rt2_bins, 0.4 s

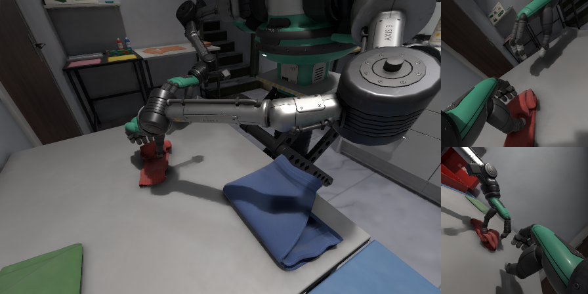R 422 -88 226, 54 22 -82, 76 31 58, 41, tips 14 19 124, 21 74 125, 4 74 125, -13 75 122, -27 77 110. L 514 9 181, 7 -26 -96, -20 94 -27, 54, tips 15 -12 125, 21 -81 125, 4 -80 125, -12 -81 122, -28 -82 110. Base. Camera 540 515 487, -34 -75 -57, -89 45 -5

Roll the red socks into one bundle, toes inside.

0 128 128 128 128 128 128 147 128 128 128 128 128 128 128 128 128 128 128 128 128 128 128 128 128 128 129 129 129 116 128 128 128 128 128 128 128 128 128 128 128 128 128 128 128 128 128 128
